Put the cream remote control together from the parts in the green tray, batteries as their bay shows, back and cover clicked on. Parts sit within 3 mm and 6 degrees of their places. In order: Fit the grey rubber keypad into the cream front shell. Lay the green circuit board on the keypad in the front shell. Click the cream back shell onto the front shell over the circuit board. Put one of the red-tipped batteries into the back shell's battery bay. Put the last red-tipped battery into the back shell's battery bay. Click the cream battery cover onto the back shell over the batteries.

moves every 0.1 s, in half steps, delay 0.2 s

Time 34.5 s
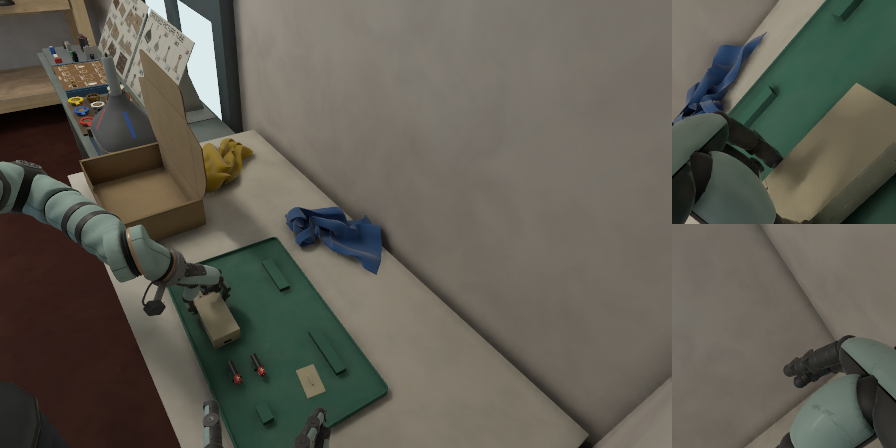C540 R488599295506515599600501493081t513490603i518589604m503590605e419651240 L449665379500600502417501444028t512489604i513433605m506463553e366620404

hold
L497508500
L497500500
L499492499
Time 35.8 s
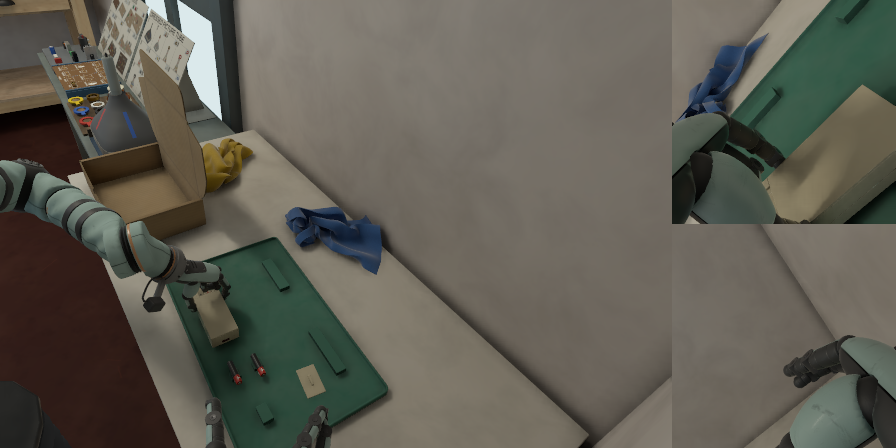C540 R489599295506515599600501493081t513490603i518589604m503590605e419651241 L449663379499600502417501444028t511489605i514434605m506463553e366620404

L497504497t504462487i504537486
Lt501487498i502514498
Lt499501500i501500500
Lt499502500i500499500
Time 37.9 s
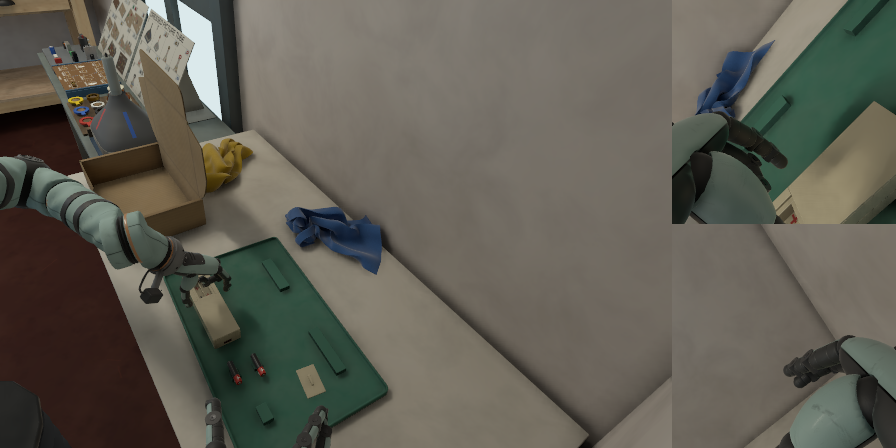C540 R489599295506515599600501493081t513490603i518589604m503590605e419651241 L449658379499600502417501444039t513497604i513426605m506464562e367618405

L546474450474502484500t500488500i500512500
L563480433463502478500t500490500i500512500
L571496424459504474500t500491500i500505500e531540469
L569512427462504474500t500492500i500505500e522544463
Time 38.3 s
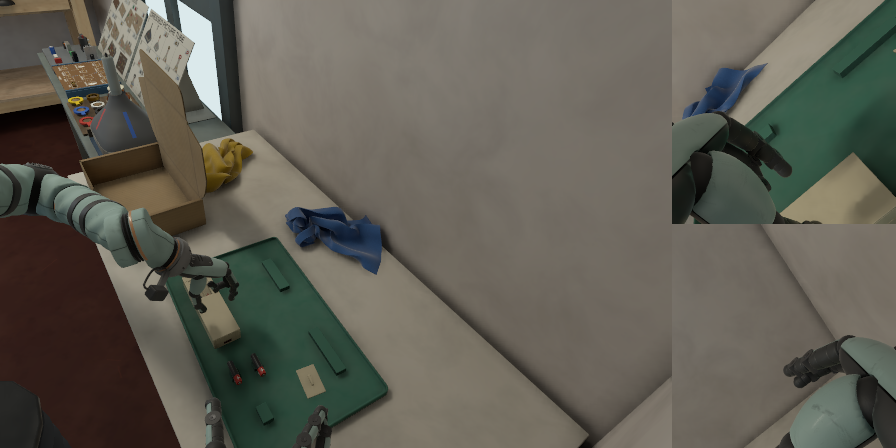C540 R489599295506515599600501493081t513490603i518589604m503590605e419651241 L458654370508599487417500444023t513486604i513437605m506464562e371621404

L551520444471502479500t500498500i500506499
L531524463480502487500t501483495i503522493m500500498
L513514482488502492500t500498500i500501500m500500501
Lt501487497i501509497m500500499
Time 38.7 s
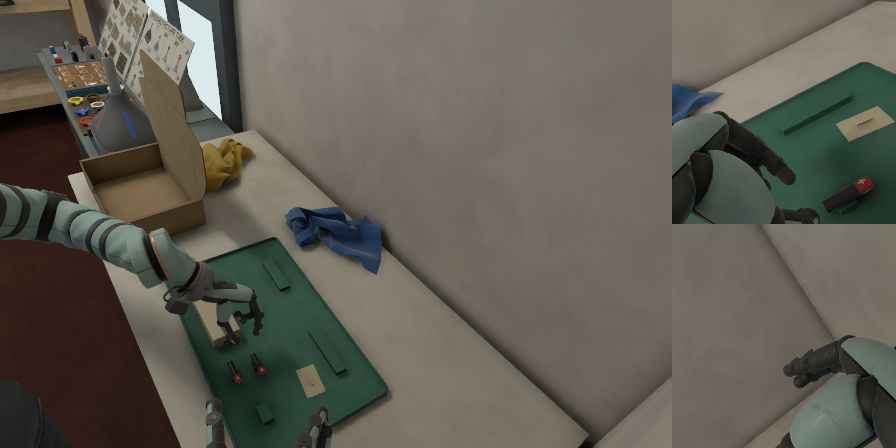C540 R489599295506515599600501493081t513490603i518589604m503590605e419651240 L471657356523590463416499446012t513479604i513445605m506464562e377630396

Lt499506502i498490503m500500501
hold
hold
hold
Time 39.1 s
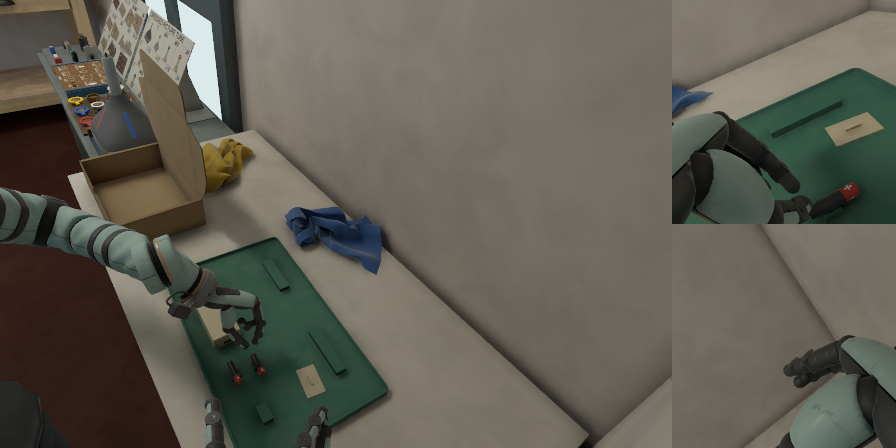C540 R489599295506515599600501493081t513490603i518589604m503590605e419651240 L473658355525588460415500447002t513472603i513450604m506464562e377632394

L501508496t500501500
L504518493
L502522491
L502522491
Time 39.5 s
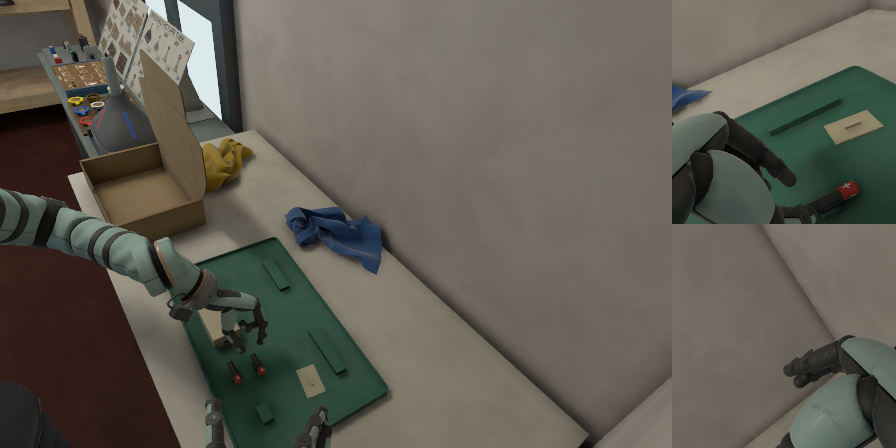C540 R489599295506515599600501493081t513490603i518589604m503590605e419651240 L473660354525588460415500447010t512477604i513445605m506464562e377632394

L503518494
L501514496501500499500
hold
hold
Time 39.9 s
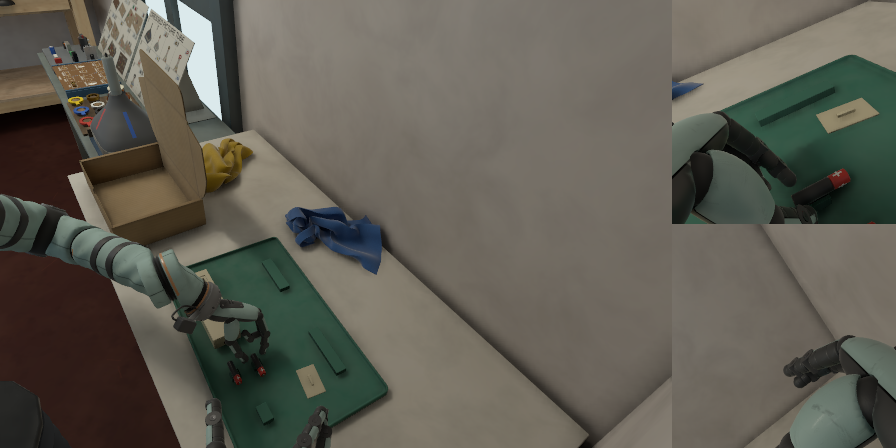C540 R489599295506515599600501493081t513490603i518589604m503590605e419651240 L474665353525588460415500447010t512477604i513445605m506464562e376634392

hold
Lt500495500i500505500
hold
Li500505500
Lt500496500i501505500
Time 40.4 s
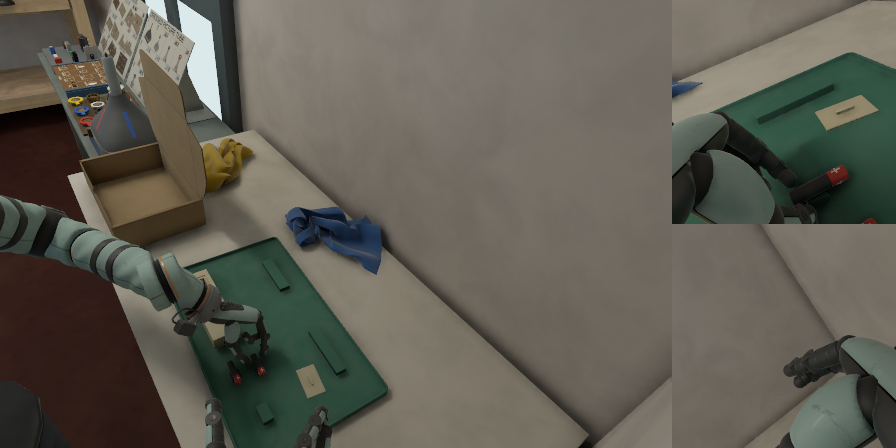C540 R489599295506515599600501493081t513490603i518589604m503590605e419651240 L474666353525588460415500447007t513475604i513447605m506464562e376635391

Lt500496500i501505500
Lt500496500i500501500
Lt500498499i500504498
Lt501495498i501508497m500500498
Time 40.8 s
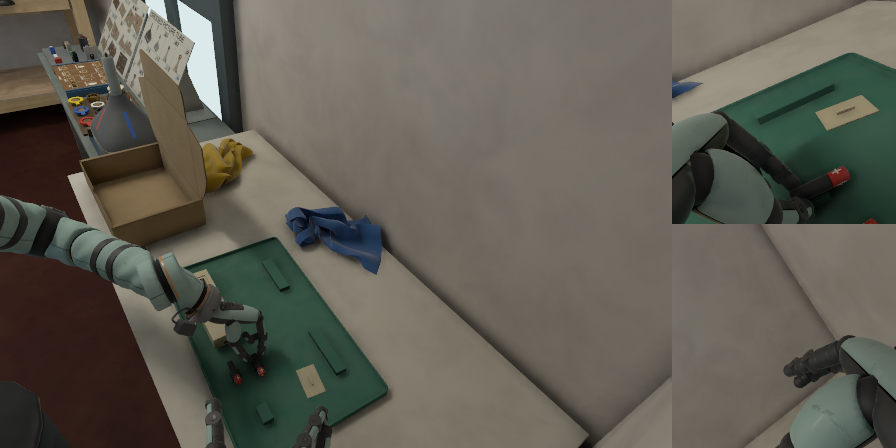C540 R489599295506515599600501493081t513490603i518589604m503590605e419651240 L474666353525588460415500447001t512471605i513451606m506464562e376635391

Lm500500497
Li501506499
Lt501496499i501504499m500500497
hold
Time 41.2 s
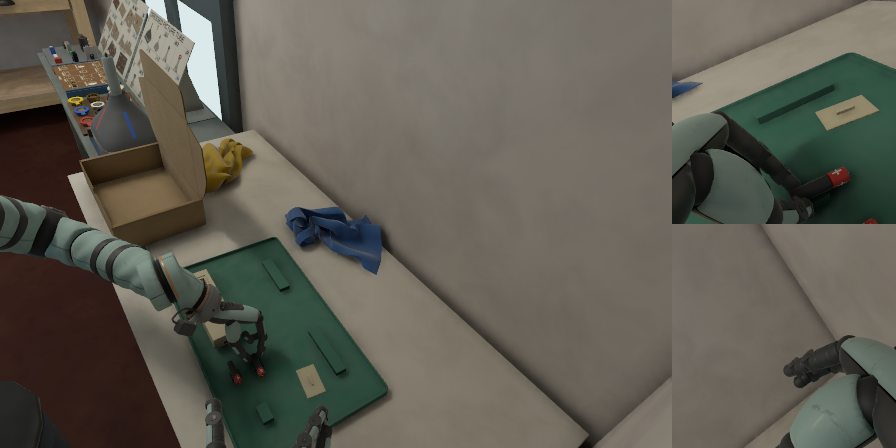C540 R489599295506515599600501493081t513490603i518589604m503590605e419651240 L474666353525588460415500447001t513471604i513452605m506463560e376635391

Lt500496499
L500490497
L500476497
L496456502
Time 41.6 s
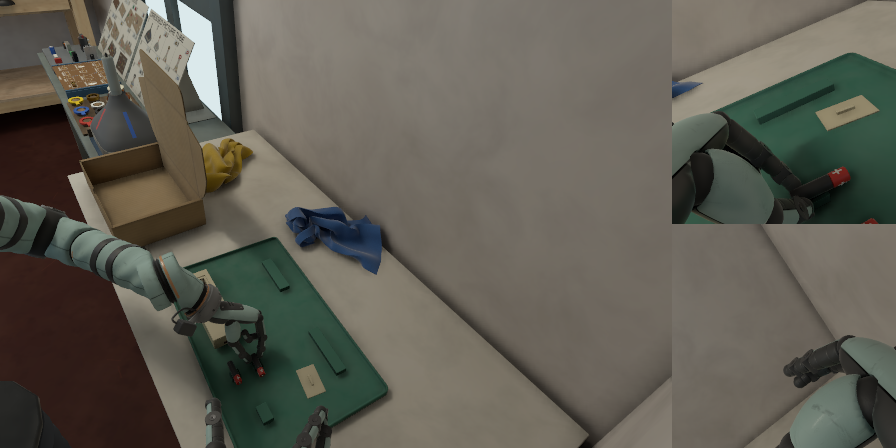C540 R489599295506515599600501493081t513490603i518589604m503590605e419651240 L474666353525588460415500447001t513471604i514452606m506463558e376635391

L490436508501498501500
L476438527507498504500
L456460552515498508500
L440480570519496512500e454446548
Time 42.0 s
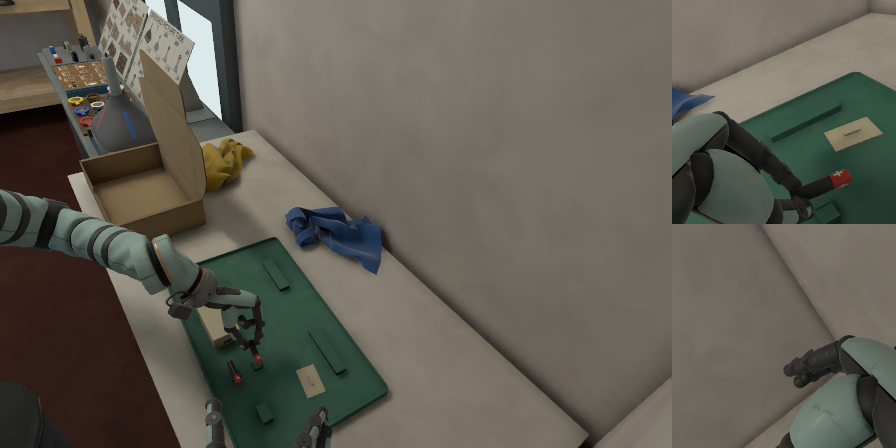C540 R489599295506515599600501493081t513490603i518589604m503590605e419651240 L472655355525589462416500446001t513471604i514452605m506463558e377633394

L431490583520494513500
L428494589523494513500t501495498i500505498m500500499
L425496589525496514500t501494498i500506498
L432500581522496514500m500499498
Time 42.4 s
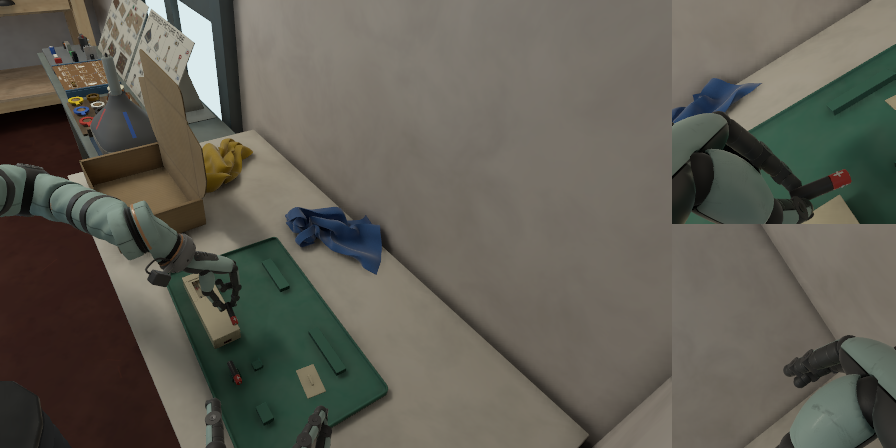C540 R489599295506515599600501493081t513490603i518589604m503590605e419651240 L459652372519595476418502443001t513471604i514452605m506463558e368621403

L443508569518496513500
L459514549513496509500i501506498
L479518524509498505500m500500499
L492514506
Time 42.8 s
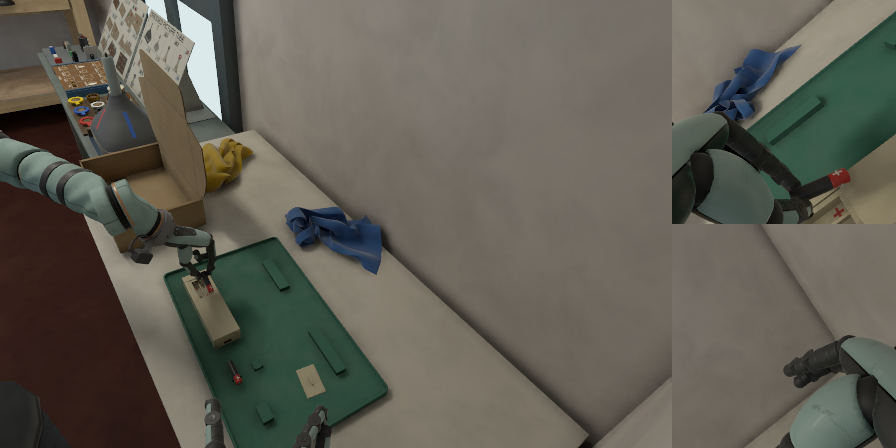C540 R489599295506515599600501493081t513490603i518589604m503590605e419651240 L444654390509599491419502441001t513471604i513452605m506462556e352606408

L497506500t501495499i501505499
Lt501496499i501504499m500500501
hold
Lm500501501
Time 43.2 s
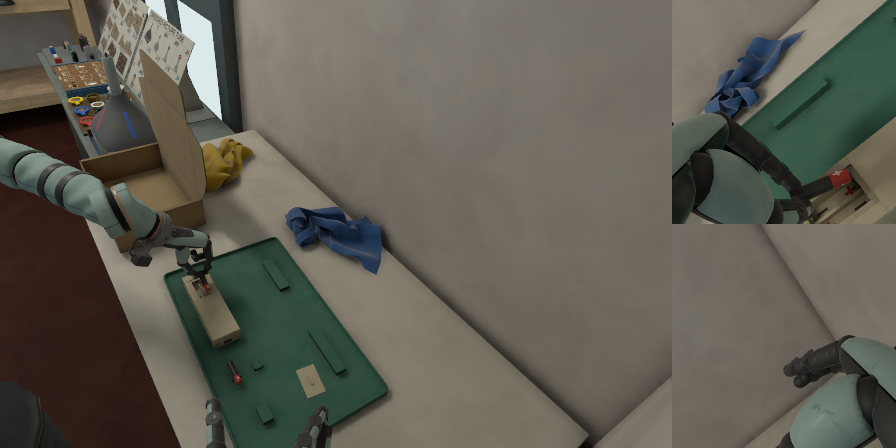C540 R489599295506515599600501493081t513490603i518589604m503590605e419651240 L443656391508599493419502441001t513471604i514452606m506463555e351606408

L499498499501498499500m500501501
L497504500501494499500
L496508502501494499500
L497510500501496499500
L497510500501496499500
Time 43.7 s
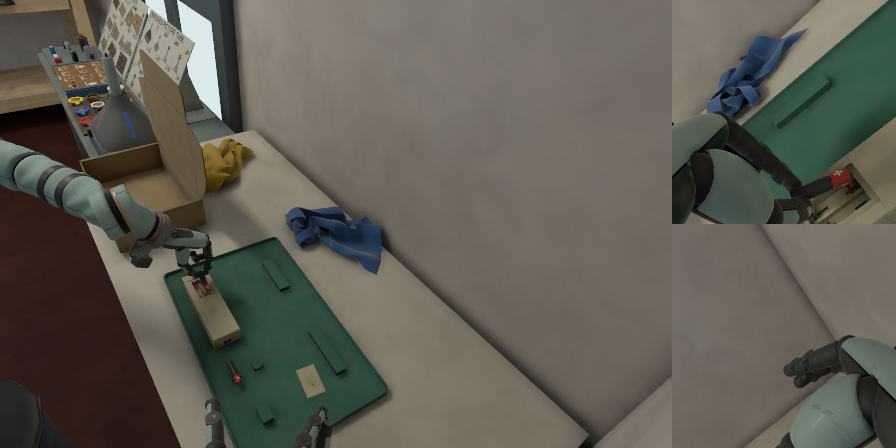C540 R489599295506515599600501493081t513490603i518589604m503590605e419651240 L443657392509599493420503440001t513471604i514452606m506463557e351608407

L499508499
L498504496
L501500493
L502498491
